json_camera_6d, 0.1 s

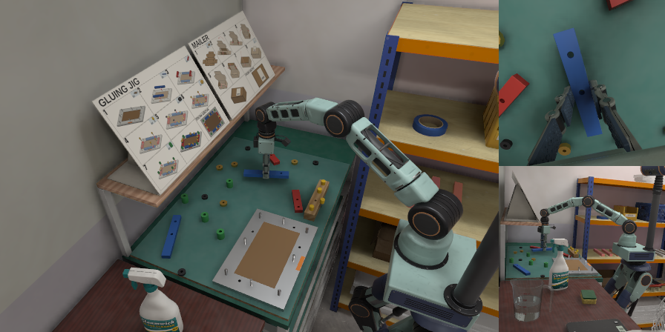R 71 21 1513, 2 78 62, -10 62 -78, 30. Base. Camera 1010, -3 -79 -62
{"arm": {"position": [0.071, 0.021, 1.513], "rotation": [0.995, 0.047, -0.092, -0.102, 0.618, -0.780], "gripper": 0.030}, "base": [0.000, 0.000, 0.000]}

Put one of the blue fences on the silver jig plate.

{"arm": {"position": [0.059, 0.038, 1.466], "rotation": [0.998, -0.055, 0.038, 0.064, 0.617, -0.785], "gripper": 0.000}, "base": [0.000, 0.000, 0.000]}
